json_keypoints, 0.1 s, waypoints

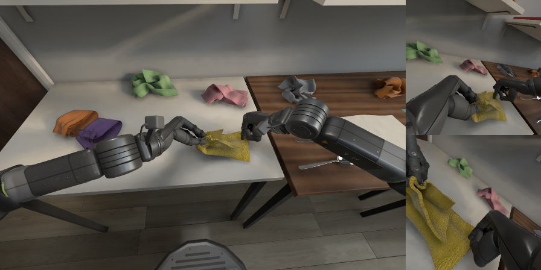R 492 -187 18, 0 18 -98, 95 31 5, 0, tips 21 44 80, 17 48 125, 6 44 74, -10 41 66, -22 38 60. L 443 -35 93, 0 -82 -57, -100 0 0, 2, tips 14 -36 125, 22 -52 126, 4 -54 125, -12 -46 121, -28 -49 110. Base. Head -5 42. Camera 161 -8 468, 61 -6 -79, -9 -100 1
{"right": {"points": [492.3, -209.0, 135.7, 482.2, -190.2, 17.2, 501.2, -184.1, 18.3], "thumb": [21.3, 44.0, 80.3], "index": [17.1, 48.3, 124.7], "middle": [5.9, 43.7, 74.2], "ring": [-9.9, 40.5, 66.2], "little": [-22.1, 38.4, 59.7]}, "left": {"points": [443.0, 63.6, 162.0, 431.7, -34.8, 93.4, 454.0, -34.8, 93.4], "thumb": [14.5, -36.0, 125.0], "index": [21.7, -52.4, 126.3], "middle": [4.2, -54.3, 124.7], "ring": [-11.8, -45.8, 121.1], "little": [-28.0, -49.1, 109.6]}, "base": [0.0, 0.0, 0.000], "head": [-0.087, 0.732]}

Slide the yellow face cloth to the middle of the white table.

{"right": {"points": [492.6, -209.0, 133.4, 482.4, -190.3, 14.9, 501.4, -184.1, 15.9], "thumb": [21.3, 44.1, 80.4], "index": [16.3, 52.9, 126.2], "middle": [5.9, 43.1, 74.5], "ring": [-9.6, 40.7, 66.8], "little": [-22.1, 38.5, 60.2]}, "left": {"points": [443.8, 75.5, 160.2, 433.7, -22.9, 91.5, 453.7, -22.9, 91.5], "thumb": [18.6, -68.9, 110.2], "index": [18.9, -31.3, 116.6], "middle": [4.3, -46.5, 121.6], "ring": [-11.3, -43.4, 120.2], "little": [-27.9, -49.1, 109.6]}, "base": [-0.1, -0.6, -0.001], "head": [-0.088, 0.729]}
